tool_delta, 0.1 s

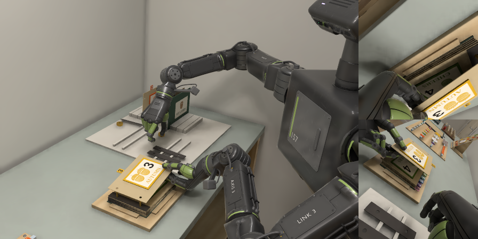R -35 606 1124, 1 100 0, -48 0 -88, 27, tips 15 18 109, 16 75 109, 6 45 65, -10 42 57, -22 41 52. L 1 597 926, -89 -3 46, -4 -99 -15, 0, tips 15 -38 124, 24 -53 125, 6 -53 126, -10 -43 57, -22 -42 52. Base. Camera 1528, 3 42 90, 100 -7 0

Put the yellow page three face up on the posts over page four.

R500500500500500500499t500500500i500501500m500500500r500500500l500500500 L500497500501499499501t500492498i499504499m500503499r500500500l501501501 B500500500
